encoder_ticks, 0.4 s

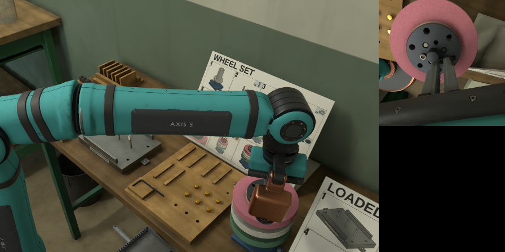R joints 61 1 94 0 85 107, 358 -530 1009, 0 0 -100, 21 -98 0, 8. Base. Camera -211 -608 1644, 70 34 -62, 44 -90 0
2740,2059,3113,2049,3019,3268,8,0,0,2048

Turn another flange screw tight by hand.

2740,2058,3114,2050,3017,3276,0,0,0,2048
